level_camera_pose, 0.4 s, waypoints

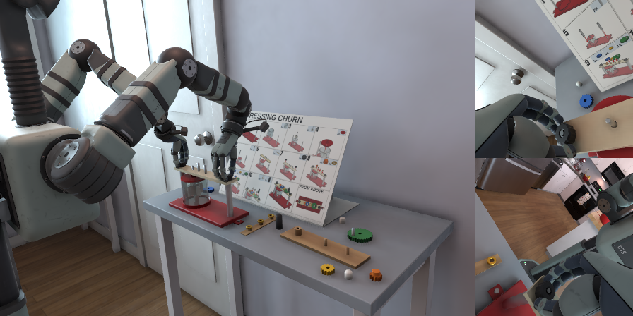R -52 332 997, 0 100 0, -59 0 -81, 19, tips 13 22 104, 20 55 105, 4 54 105, -8 33 51. L -207 332 1160, 0 100 0, -28 0 -96, 26, tips 13 -17 105, 20 -58 106, 5 -52 109, -8 -33 56. Base. Camera 469, -2 27 96, 100 7 0
R487583499500600500441500419019t500500500i500500500m500500500r500500500 L448583540500600500472500404026t500500500i500500500m500500500r500500500 B500500500

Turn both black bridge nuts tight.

R487583499500600500441500419004t502524491i499487496m500488495r500501497 L449583539500600500471500404002t503465486i498518494m498523486r500500497
